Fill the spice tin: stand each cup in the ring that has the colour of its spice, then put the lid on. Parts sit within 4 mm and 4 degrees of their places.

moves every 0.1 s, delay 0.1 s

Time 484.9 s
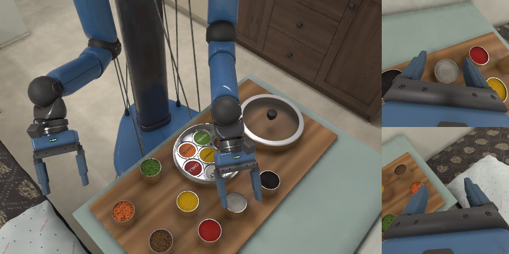C553 R427675336522559422404500472078e431666455 L532690335518558420402500478073e523659461

hold
hold
hold
hold
L500492501
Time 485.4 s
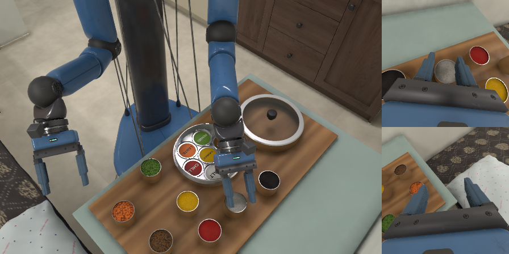C553 R427675336522559422404500472078e431666455 L532691334518558420402500478045e523659461

L500484501500500500533
L499479504
L499478507
L498489508
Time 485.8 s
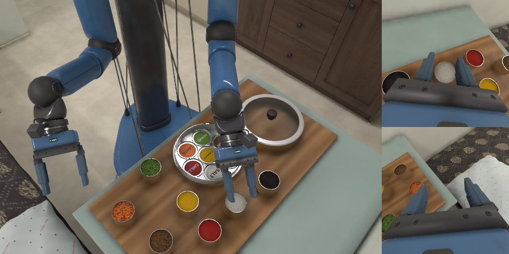C553 R427675336522559422404500472078e431666455 L532684336518558420402500478053e523659462

L498501506
L499504503
hold
hold
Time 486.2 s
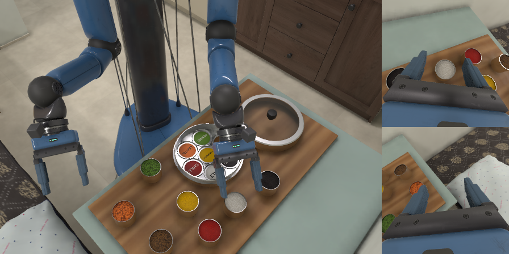C553 R427675336522559422404500472078e431666455 L531683338518558420402500478078e523660464

hold
L501506498
L502513495
L502514494
L501512494
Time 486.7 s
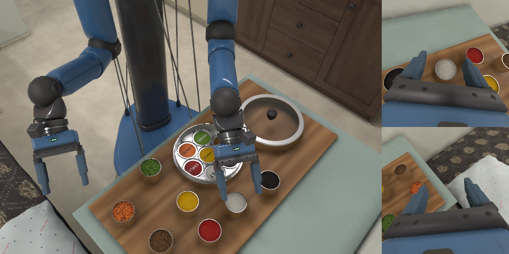C553 R427675336522559422404500472078e431666455 L531686337518558421402500478078e523659463

L501509496
L500506498500500500467
L500503499
L500502499
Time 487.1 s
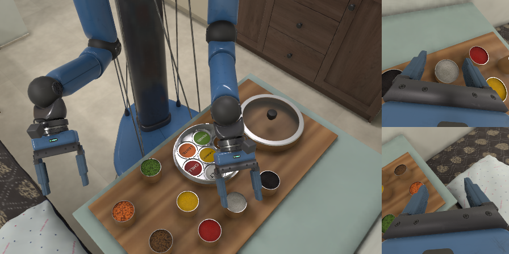C553 R427675336522559422404500472078e431666455 L532690335518558420402500478078e523659461

hold
hold
hold
hold
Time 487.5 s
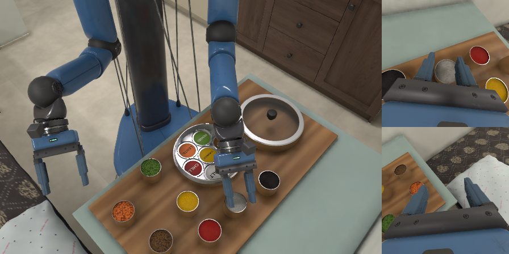C553 R427675336522559422404500472078e431666455 L532691334518558421402500478045e523659461

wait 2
L500492500
L500484501500500500533
L499479504
L498479508
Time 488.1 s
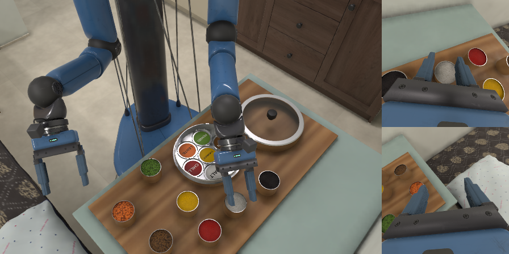C553 R427675336522559422404500472078e431666455 L532687335518558420402500478045e523659461

L498489508
L499501506
L499504503
hold
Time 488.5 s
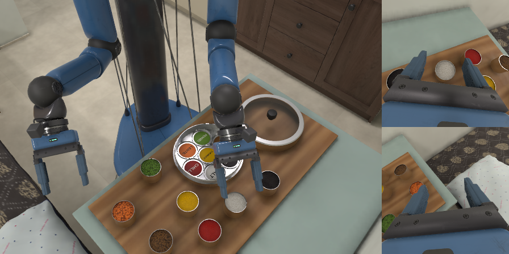C553 R427675336522559422404500472078e431666455 L531683338518558421402500478078e523660463

hold
hold
L501506498
L502512495
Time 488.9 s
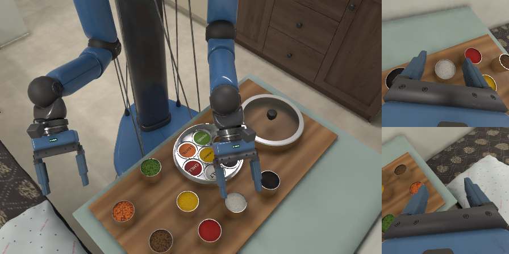C553 R427675336522559422404500472078e431666455 L531683338518558420402500478078e523660464

L502514494
L501513494
L501509495
L501505497499500500467
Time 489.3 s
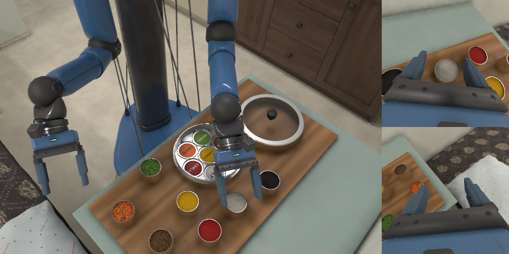C553 R427675336522559422404500472078e431666455 L532689335518558421402500478078e523659462

L500503499
L500503500
hold
hold
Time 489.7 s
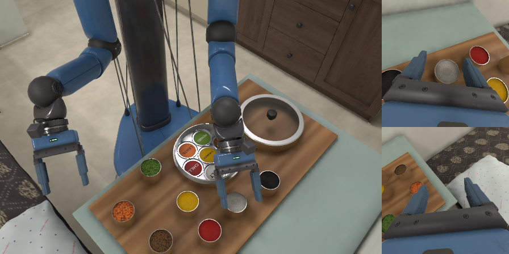C553 R427675336522559422404500472078e431666455 L532691334518557420402500478074e523659461

hold
hold
hold
hold
L500492500
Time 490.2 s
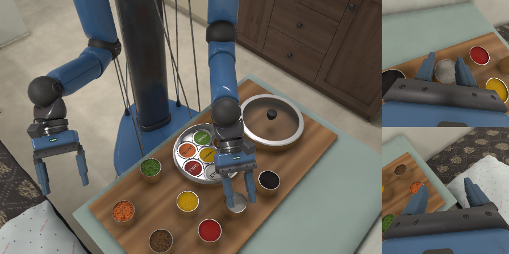C553 R427675336522559422404500472078e431666455 L532691334518557420402500478045e523659461

L500484501500500500533
L499478504
L498478508
L498489508
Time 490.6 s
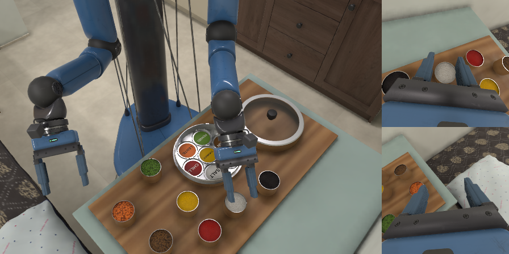C553 R427675336522559422404500472078e431666455 L532684336518557420402500478054e523659462

L499501506
L500504503
L500502501
hold
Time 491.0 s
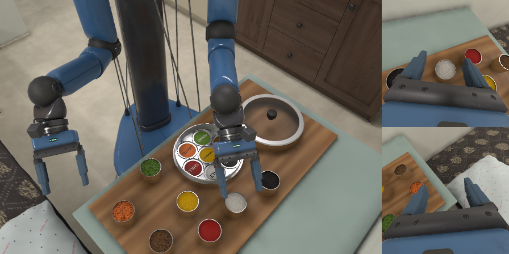C553 R427675336522559422404500472078e431666455 L531683338518557420402500478078e523660464

hold
L500506497
L501513495
L501514494
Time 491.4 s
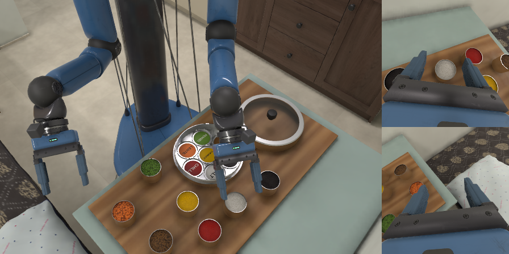C553 R427675336522559422404500472078e431666455 L531685337518557420402500478078e523660464

L501512494
L501509495
L501506497500500500467
L500503499
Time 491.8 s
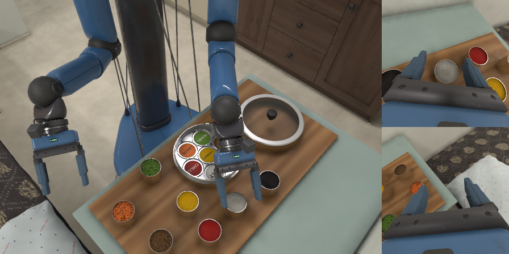C553 R427675336522559422404500472078e431666455 L532690335518557420402500478078e523659462

L500502500
hold
hold
hold
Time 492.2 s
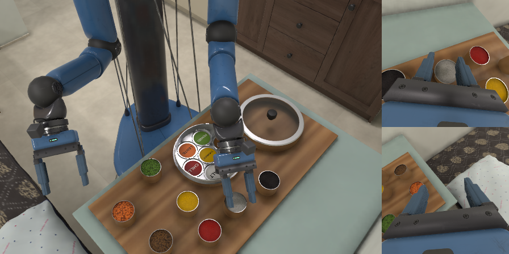C553 R427675336522559422404500472078e431666455 L532691334518557420402500478045e523659461

hold
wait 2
L500492500
L500484501500500500533
L499478504
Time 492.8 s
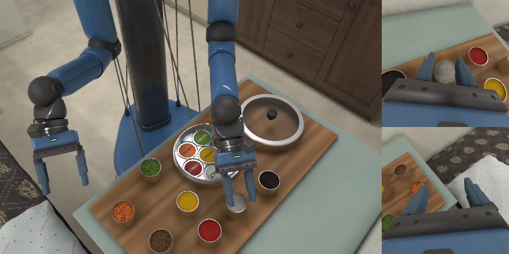C553 R427675336522559422404500472078e431666455 L532688334518557420402500478045e523659461

L499478507
L499489508
L499501506
L499504503
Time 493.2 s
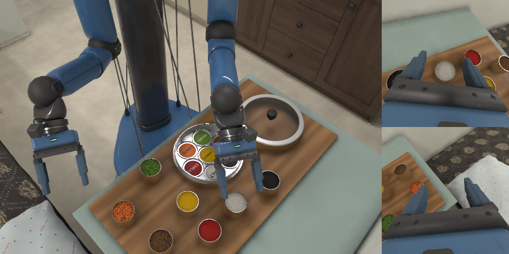C553 R427675336522559422404500472078e431666455 L531682337518558420402500478078e523659463

hold
hold
hold
L501506498
L501513495
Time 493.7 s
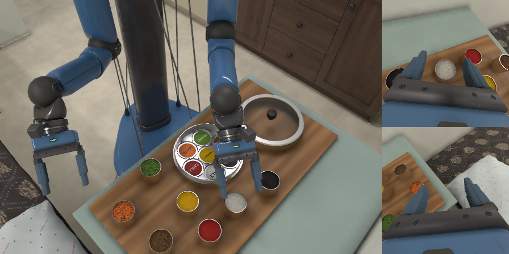C553 R427675336522559422404500472078e431666455 L531683338518557420402500478078e523660464

L501514494
L501512494
L501509496
L501506497500500500467
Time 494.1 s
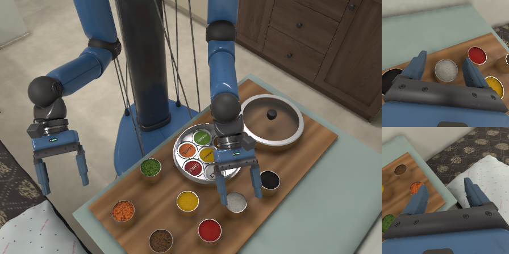C553 R427675336522559422404500472078e431666455 L532689335518558420402500478078e523659462

L500503499
L500502500
L500501500
hold
